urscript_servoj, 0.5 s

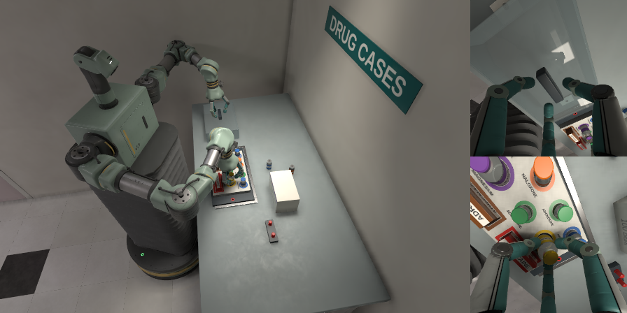R joints 84 13 -85 101 -138 112 -92, 467 20 71, 10 3 -99, 79 -61 6, 27, tips 0 -23 146, 17 10 146, -19 10 146. L joints 80 97 -79 137 -119 98 33, 289 410 99, 11 -8 -99, 92 39 7, 52, tips 0 34 147, 30 -17 147, -29 -17 147. Torso joints 353. Base. Camera 689 -615 947, -20 64 -74, 97 25 -4
servoj([1.4625, 0.2189, -1.4912, 1.7656, -2.4045, 1.9629, -1.5972]) # right
rq_move(206) # right
set_thumb([0.000, -0.023, 0.146]) # right
set_index([0.017, 0.010, 0.146]) # right
set_middle([-0.019, 0.010, 0.146]) # right
servoj([1.3978, 1.6922, -1.3828, 2.3857, -2.0775, 1.7128, 0.5673]) # left
rq_move(162) # left
set_thumb([0.000, 0.034, 0.147]) # left
set_index([0.030, -0.017, 0.147]) # left
set_middle([-0.029, -0.017, 0.147]) # left
set_torso([0.353])
set_base([0.000, 0.000, 0.0000])

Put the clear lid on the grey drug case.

servoj([1.4163, 0.2444, -1.4857, 1.8478, -2.5099, 1.9422, -1.5383]) # right
rq_move(233) # right
set_thumb([0.000, -0.013, 0.141]) # right
set_index([0.007, 0.003, 0.141]) # right
set_middle([-0.006, 0.002, 0.140]) # right
servoj([1.3817, 1.6926, -1.4029, 2.3890, -2.0886, 1.6770, 0.5860]) # left
set_middle([-0.030, -0.017, 0.147]) # left
set_base([0.000, 0.000, -0.0004])
